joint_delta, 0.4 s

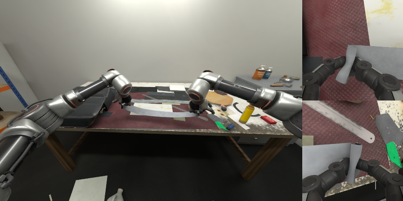R joints 97 38 -86 91 -120 98 -40, 668 -271 824, 46 -35 -81, -11 -93 34, 0, tips 0 -9 144, 23 77 145, 0 8 143, -23 77 145. L joints 87 30 -70 78 -128 91 -66, 743 209 823, 55 19 -81, -20 -92 -34, 0, tips 0 3 145, 23 -78 145, 0 -14 147, -23 -84 143. Torso joints 438. Base. Camera 141 4 1194, 87 3 -49, 4 -100 0

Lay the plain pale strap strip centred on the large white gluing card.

R502424483375461476442500t500516492i500500500m500484493r500500500 L514454485382463441431500t500469478i500500500m500546468r500495496 B500500500
